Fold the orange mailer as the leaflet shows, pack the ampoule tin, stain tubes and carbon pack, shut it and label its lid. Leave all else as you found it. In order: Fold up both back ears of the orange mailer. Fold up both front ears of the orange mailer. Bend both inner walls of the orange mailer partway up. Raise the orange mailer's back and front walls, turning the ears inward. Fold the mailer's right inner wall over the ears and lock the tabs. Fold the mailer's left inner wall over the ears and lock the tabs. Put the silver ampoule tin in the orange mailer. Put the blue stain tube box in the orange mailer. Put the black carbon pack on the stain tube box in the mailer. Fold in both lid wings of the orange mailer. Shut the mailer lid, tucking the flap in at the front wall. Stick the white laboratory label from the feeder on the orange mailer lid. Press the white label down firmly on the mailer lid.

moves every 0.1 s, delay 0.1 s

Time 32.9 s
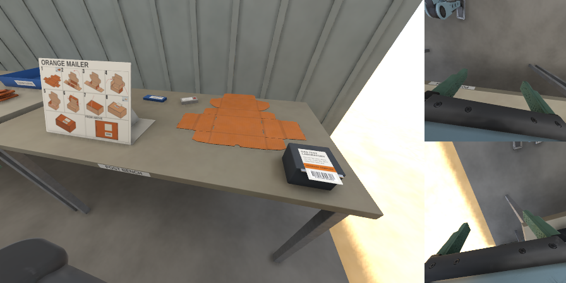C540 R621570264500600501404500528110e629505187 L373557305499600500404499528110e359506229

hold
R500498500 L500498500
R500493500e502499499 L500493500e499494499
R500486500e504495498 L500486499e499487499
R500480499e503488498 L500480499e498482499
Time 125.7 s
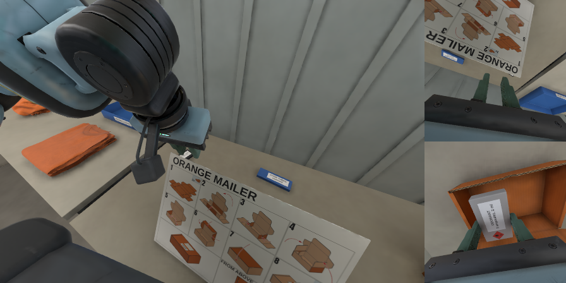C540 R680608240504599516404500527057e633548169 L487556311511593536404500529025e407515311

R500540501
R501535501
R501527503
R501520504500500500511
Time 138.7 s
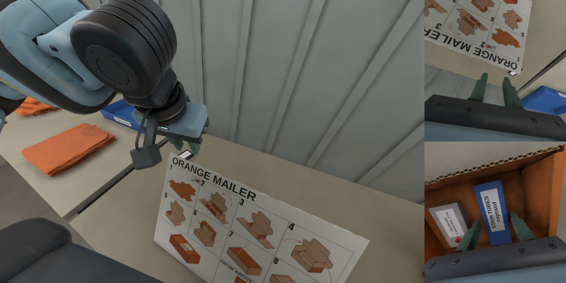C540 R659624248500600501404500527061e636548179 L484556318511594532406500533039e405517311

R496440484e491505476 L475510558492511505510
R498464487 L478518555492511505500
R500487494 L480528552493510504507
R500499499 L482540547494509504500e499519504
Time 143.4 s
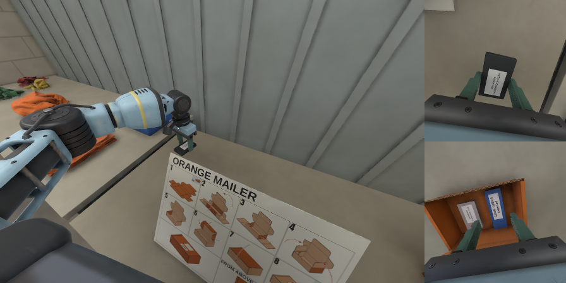C540 R658604243500600501404500527061e633549170 L470606372501600501422500562055e415546319

L526459463500490500500e502480500
L527459464500491500500
L527460464499491500500
L527459464499490500500
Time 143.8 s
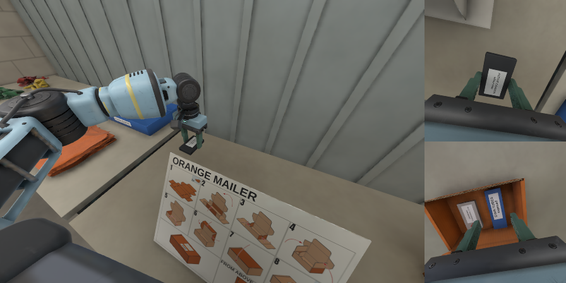C540 R657604243500600500404500527061e633549170 L481589357500600501414500551055e415538319

L527459464500490500500
Re500500499 L527460464500491500500e517475499
L526460464499491500500
L526459464499490500500
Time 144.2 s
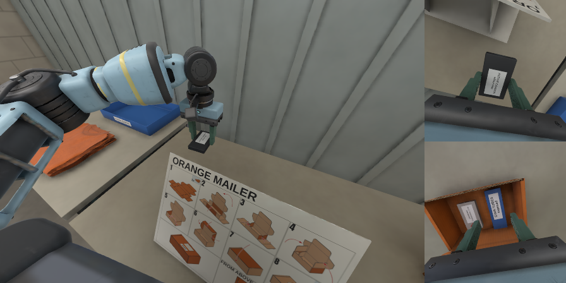C540 R657604243500600500404500527061e633549170 L493571341500600501407500538055e421529319

L527460464500490500500
L527460464500491500500
L525463466500491500500e523474492
L515477479e515482494
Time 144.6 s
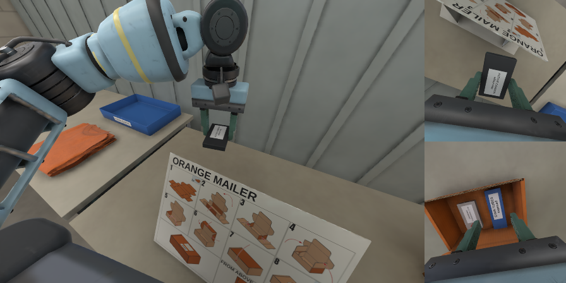C540 R657604243500600500404500527061e633549170 L505554326500600501403500524055e431518317

L505492493e506492497
hold
L499500501499500499500
hold
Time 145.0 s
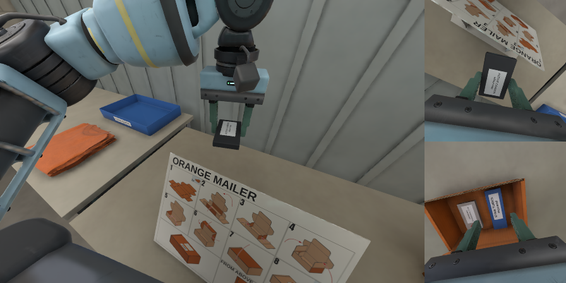C540 R657604243500600500404500527061e633549170 L509548320500600501402500520055e435513315

L500500500
B500499500
B499497500
B498494500
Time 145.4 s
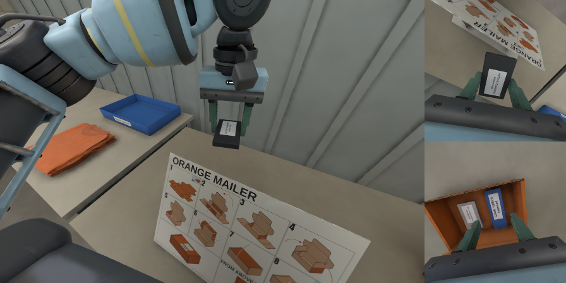C540 R658604243500600500404500527061e633549170 L508548320501600500402501519055e434513315

B498492499
B498490499
B497488499
B496485500
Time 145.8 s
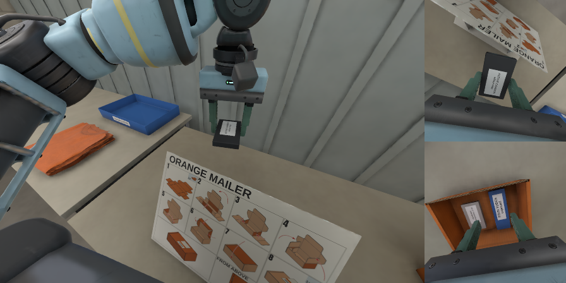C540 R658604243500600500404500527061e634549169 L508548320501600500402501519055e435513315

B495483499
B495481499
B495479499
B494477499
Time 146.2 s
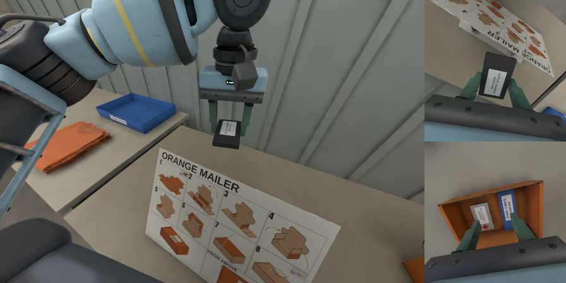C540 R657604243500600501404500527061e633549170 L508548320501600500402501519055e434513315

B494476498
B493474498
B493472498
B492470498
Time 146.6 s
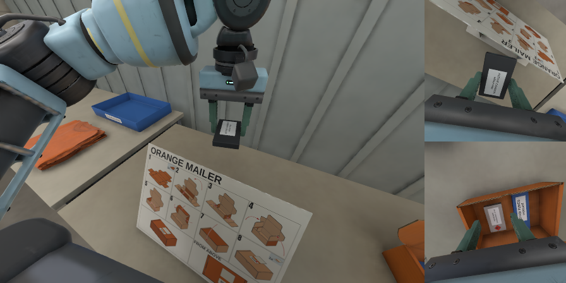C540 R658604243500600500404500527061e633549170 L508548320501600500402501520055e434513315

B492468498
B492467498
B491466498
B491465498
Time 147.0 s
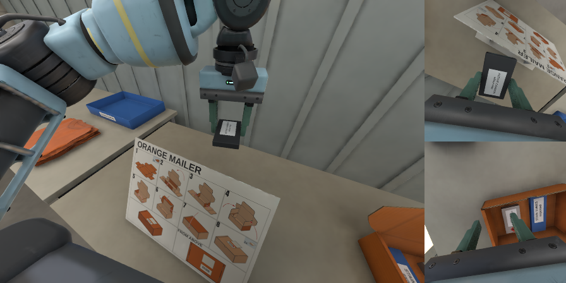C540 R657604243500600501404500527061e633549170 L508548320501600500402501520055e434513315

B491464498
B490462498
B490461498
B490461498
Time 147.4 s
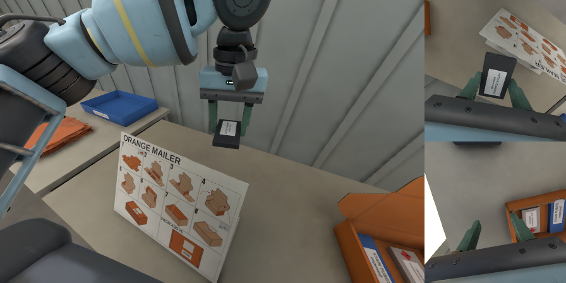C540 R658604243500600500404500527061e633549170 L508548320501600500402501520055e435513315

B490461498
B490460498
B489459497
B489459497
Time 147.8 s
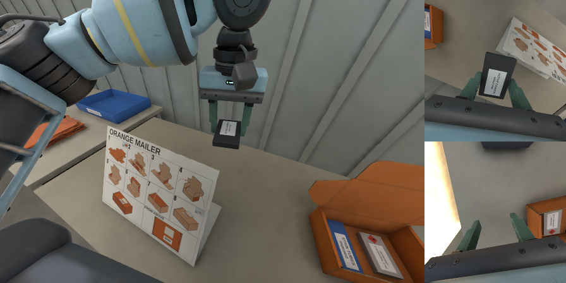C540 R658604243500600500404500527061e633549170 L508548320501600500402501519055e435513315

B489459497
B490459498
B490459498
B490460498
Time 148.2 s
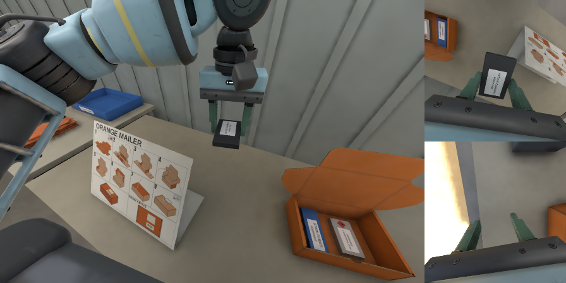C540 R658604243500600501404500527061e633549170 L508548320501600500402501519055e434513315

B489460497
B489460497
B490461498
B491462498
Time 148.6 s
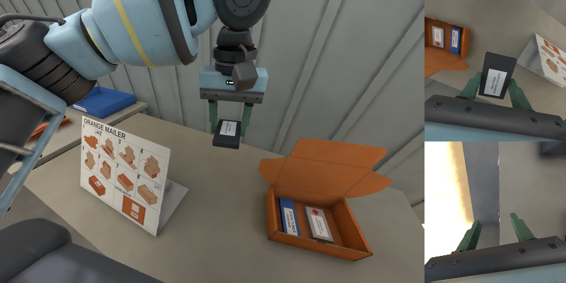C540 R658604243500600501404500527061e633549170 L508548320501600500402501519055e434513315

B491463498
B491464498
B491465498
B491466498
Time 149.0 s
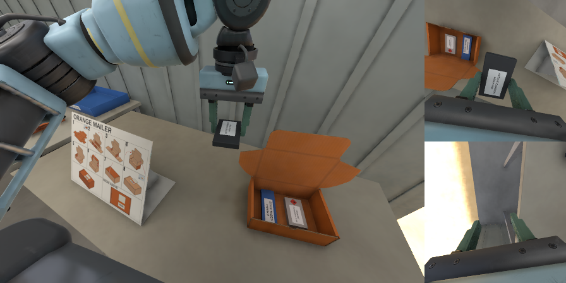C540 R657604243500600500404500527061e633549170 L508548320501600500402501519055e434513315

B491467498
B492469498
B493471498
B493473498
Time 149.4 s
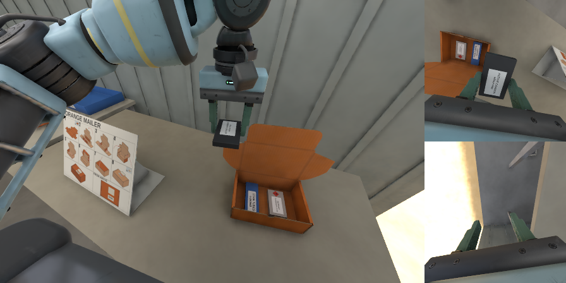C540 R657604243500600501404500527061e633549170 L508548320501600500402501519055e434513315

B493474499
B494476499
B494478499
B495480499
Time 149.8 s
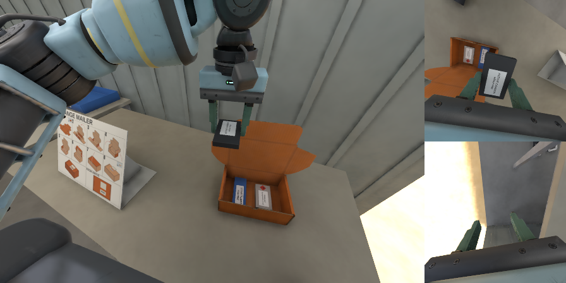C540 R657604243500600501404500527061e633549170 L508548320501600500402501519055e434513316

B495481499
B496484499
B496486499
B497488499
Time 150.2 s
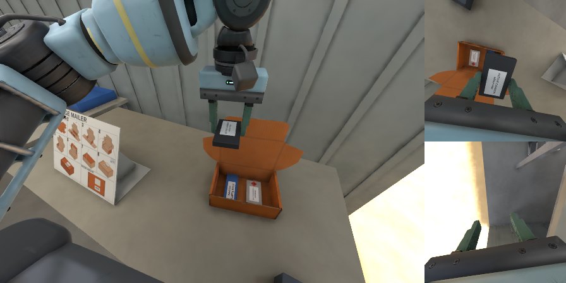C540 R657604243500600501404500527061e633549170 L508548320501600500402501519055e434513315

B498490499
B498493499
B499495500
hold
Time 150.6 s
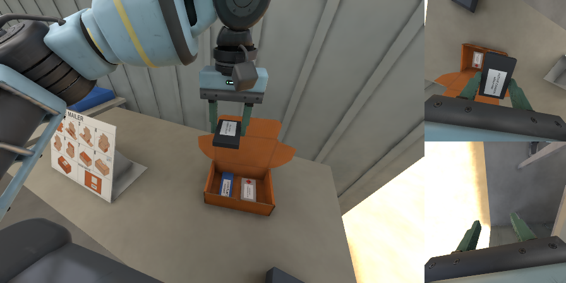C540 R657604243500600500404500527061e633549170 L508548320501600500402501519055e434513315

hold
hold
hold
hold
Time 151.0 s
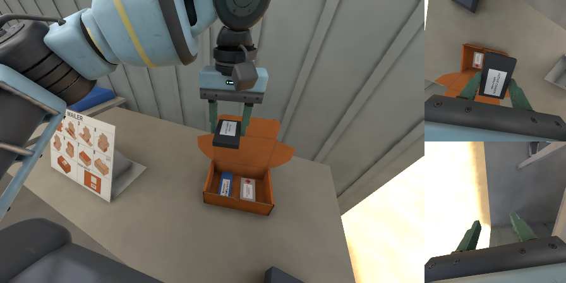C540 R657604243500600500404500527061e633549170 L508548320501600500402501519055e434513315

hold
hold
hold
R483495521501490500500 L501526504
R467490542501480501497 L503553508
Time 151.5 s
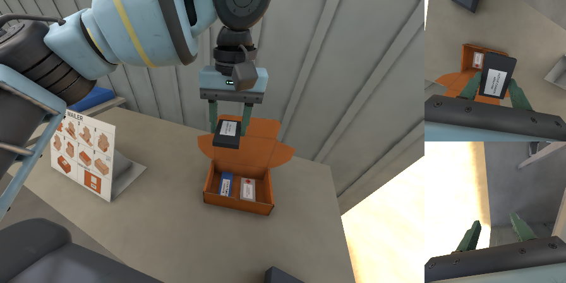C540 R657604243500600501403500526061e633549170 L509549321501600500402501519055e434513315

R459488552501475501500 L503567510
R460488552502476501500 L503565510500501500500e498529508
R460488550502476502500 L503563508
R461488549502476502497e508488548 L504562508
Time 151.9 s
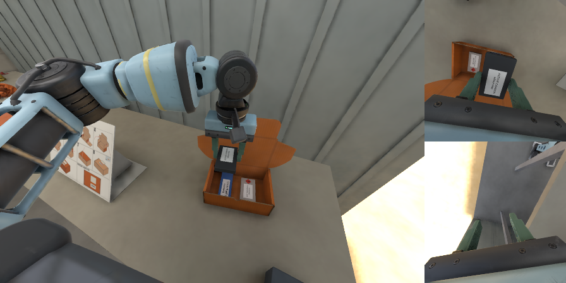C540 R640598265498600503401499490058e638545184 L510576324500600500402500520055e434525319

R461488551502476501500 L504563510
R461488551502476501500 L503560509
R459490550502475501500 L501538505500501500500
R461488550502476501497 L501512501
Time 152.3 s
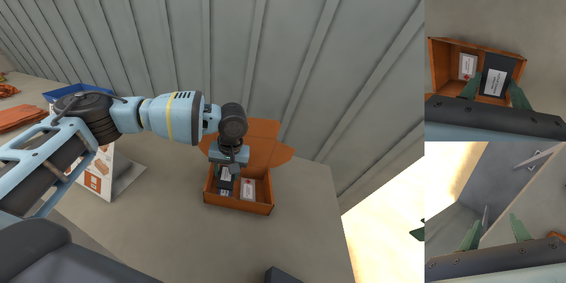C540 R623594287495600504411497455055e640541206 L511602328500600500402500520055e435540321

R461488550502476501500e488488554 L501500500501500500500
R461488550502476501500e483488554
R460488550502476501500e479492553
R460488551502476501497e474492553
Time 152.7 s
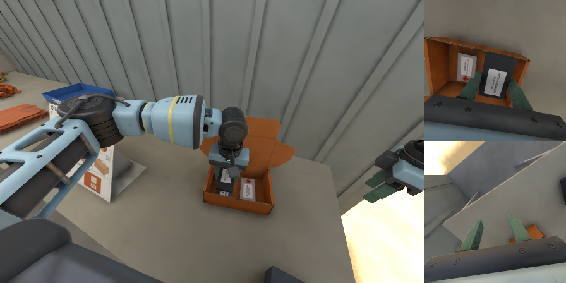C540 R606588309492600504433498426052e634536230 L511603328500600501402500521055e435542322

R461488551502476501500
R461488550502476501497
R461489550502476501500
R463489547502478501500
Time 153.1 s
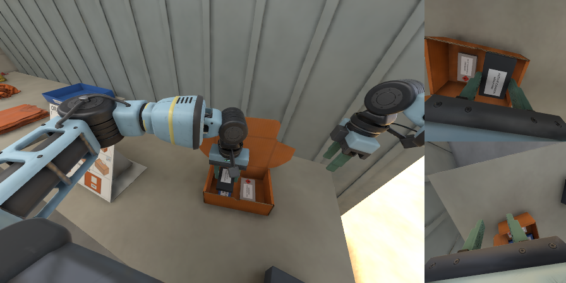C540 R587583333489599503468499405046e616534259 L511603328500600501402500521055e435542322

R477493529502486501500
R492498510
hold
hold
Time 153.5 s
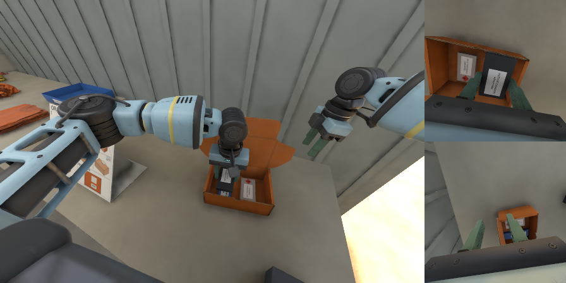C540 R581581341487599503480500402046e609534266 L511603328500600501402500521055e436542322

hold
hold
hold
L499500500
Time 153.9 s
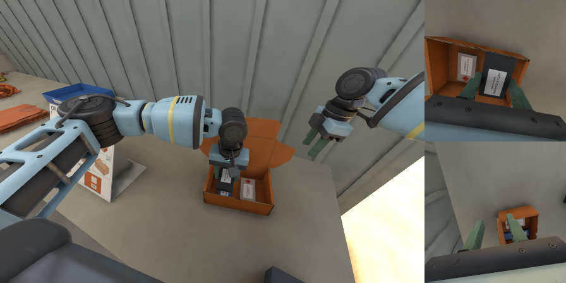C540 R581581341488599503479500402046e609534266 L511603328500600501402500521055e436542322

hold
hold
hold
L505510515
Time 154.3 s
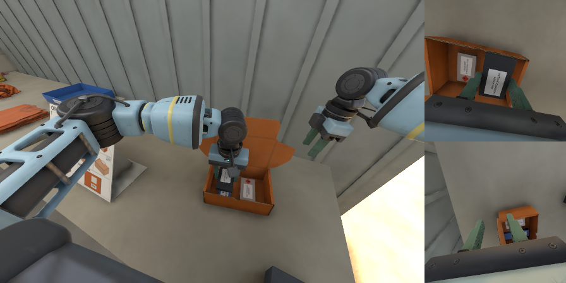C540 R581581341488599503479500402046e609534266 L511603328500600501402500521055e435542322

L508522528
L507534524
L503538513e509518500
Re499496500 L501536505e505516499
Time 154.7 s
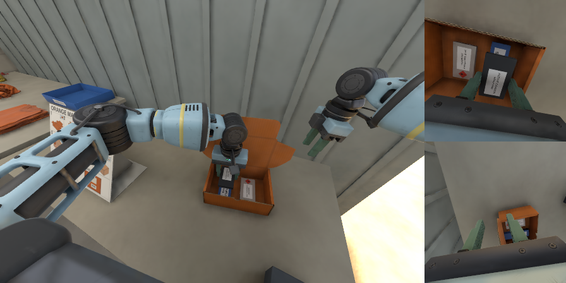C540 R581581341488599503479500402046e609534266 L514614337500600500402500521055e439547321

L501530504e504515499
L501524503e504512499
L501519503500500500512
L501509503
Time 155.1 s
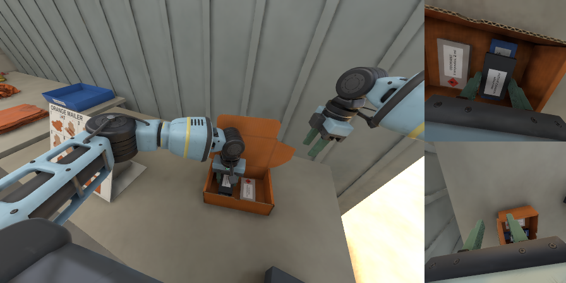C540 R581581341488599503479500402046e609533266 L514626338500600501402500521055e441553321

hold
hold
hold
hold
R501500504 L499473498
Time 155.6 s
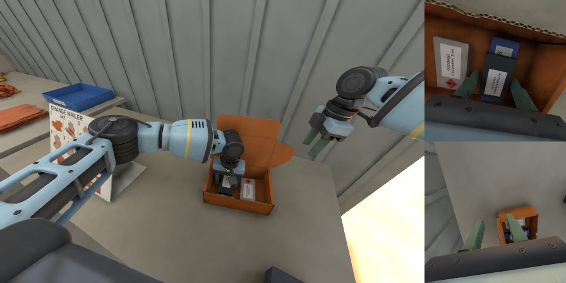C540 R581581341488599503479500402046e609533266 L514627339500600501402500521067e442554321

R502500507500499499500 L498447494
R502500506 L497436488501500500500e487464501
L495439484502501500500e489465500
R500500500 L494437491504504499500e486463498
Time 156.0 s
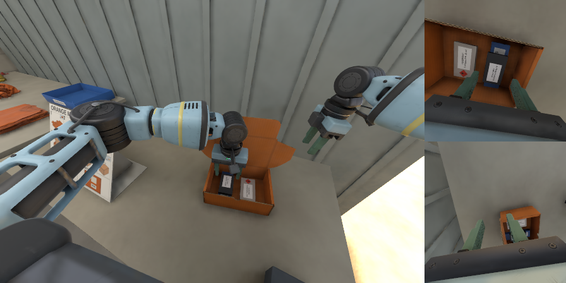C540 R582581343488599503480500402046e607533267 L513607335500600502402500521067e439545322

L494437498506506499500
L494435503507507498500
L493437505507508498497
L490438509508512499500e486469492
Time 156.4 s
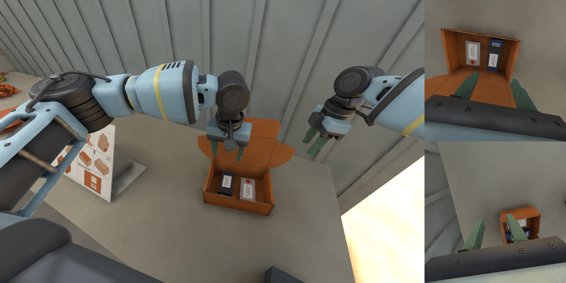C540 R582581343488599503480501402046e607533267 L510579335504599511405500530066e433531320

L486443511508517500497e484471491
L480456516507524501500
L475470521506530502497
L473483524505532503500
